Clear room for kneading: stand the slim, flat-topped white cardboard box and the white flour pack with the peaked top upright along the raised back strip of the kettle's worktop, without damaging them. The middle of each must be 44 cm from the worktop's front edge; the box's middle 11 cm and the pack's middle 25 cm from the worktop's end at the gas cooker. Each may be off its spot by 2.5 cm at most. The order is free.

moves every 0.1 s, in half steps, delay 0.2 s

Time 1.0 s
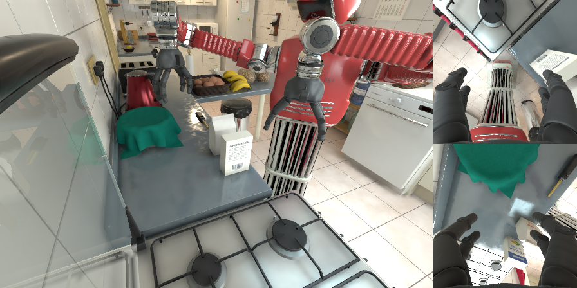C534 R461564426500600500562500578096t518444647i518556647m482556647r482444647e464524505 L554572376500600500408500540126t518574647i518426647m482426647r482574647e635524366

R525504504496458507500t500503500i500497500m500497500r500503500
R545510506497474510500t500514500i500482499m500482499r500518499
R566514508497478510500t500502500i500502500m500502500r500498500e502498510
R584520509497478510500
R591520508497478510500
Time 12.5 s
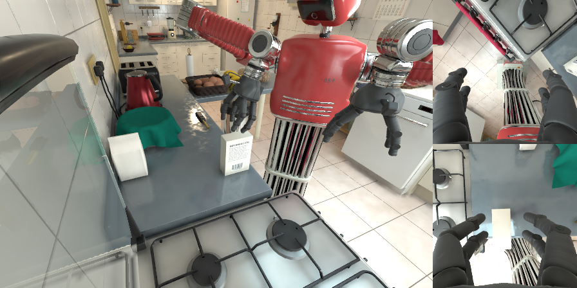C534 R513577396467594487464500593065t518459646i518540646m482540647r482460646e477508463 L591572360500600500408500540126t518574647i518426647m482426647r482574647e671528362

R517498502e512490490
hold
hold
hold
R502496501
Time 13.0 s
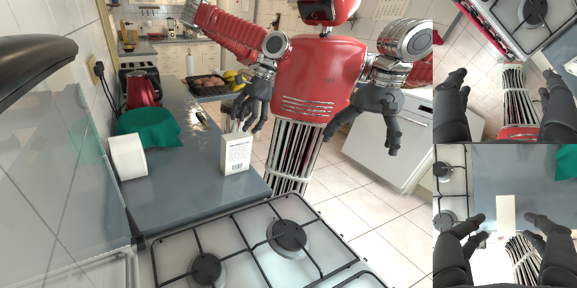C534 R521578396467593487464500593067t518459646i518541646m482541646r482459646e481505457 L591572360500600500408500540126t518574647i518426647m482426647r482574647e671528362

hold
L501496503
R500496500 L501494503
hold
hold
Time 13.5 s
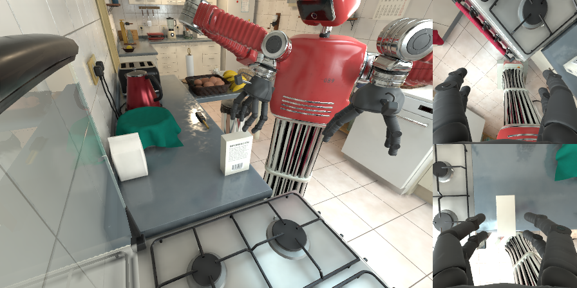C534 R521578396467594487464500593067t518459646i518541646m482542646r482459646e481505457 L591571360500600500408500540126t518574647i518426647m482426647r482574647e671528362

hold
R499512502
R495530502t500502500i500498500m500498500r500502500
R488548501t500505500i500495500m500495500r500505500
R487560500499498502500
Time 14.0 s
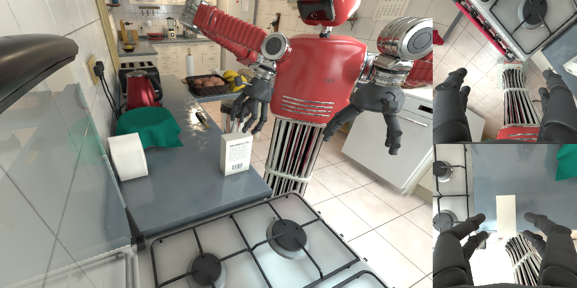C534 R521578396467593487464500593067t518459646i518541646m482542646r482459646e481505457 L591571360500600500408500540126t518574647i518426647m482426647r482574647e671528362

R487558500t500505500i500495500m500495500r500505500
R489548499t500505500i500495500m500495500r500505500
R492530498i500495500m500495500r500505500
R494520499t500504500i500495500m500495500r500505500e499504497
Rt500504500i500495500m500495500r500505500
